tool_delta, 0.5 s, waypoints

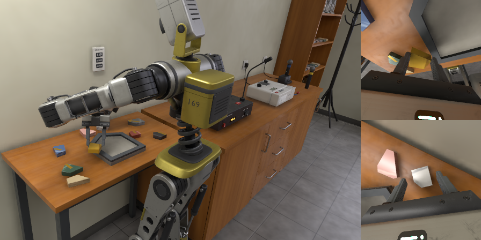R -331 652 1333, -37 93 1, 4 0 100, 72. L -294 625 1053, 4 94 -34, 99 1 15, 50. Base. Camera 1502, 5 41 91, 99 -11 0

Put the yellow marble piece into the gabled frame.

R500500500 L512536495485500458490 B500500500
